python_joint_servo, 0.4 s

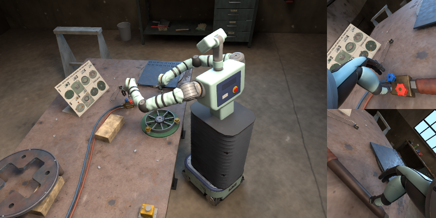R joints 93 -3 -86 59 84 -106 144, 514 134 101, 0 -1 -100, 91 -41 0, 50, tips 12 8 104, 20 70 106, 5 71 105. L joints 50 55 -33 74 66 -71 52, 640 385 109, 0 0 -100, -99 -17 0, 38, tips 13 -14 104, 20 -65 105, 5 -65 105. Torso joints 230. Base. Camera -826 1068 1361, 61 -43 -67, -62 -78 -7
right.servo_j([1.629, -0.046, -1.501, 1.025, 1.471, -1.851, 2.508])
right.gripper.move(0.050)
right.move_thumb(0.012, 0.008, 0.104)
right.move_index(0.020, 0.070, 0.106)
right.move_middle(0.005, 0.071, 0.105)
left.servo_j([0.869, 0.962, -0.580, 1.296, 1.150, -1.241, 0.913])
left.gripper.move(0.038)
left.move_thumb(0.013, -0.014, 0.104)
left.move_index(0.020, -0.065, 0.105)
left.move_middle(0.005, -0.065, 0.105)
torso.move(0.230)
base.move(0.000, 0.000, 0.000)

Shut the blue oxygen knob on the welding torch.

right.gripper.move(0.051)
left.servo_j([0.920, 0.901, -0.594, 1.276, 1.027, -1.449, 1.321])
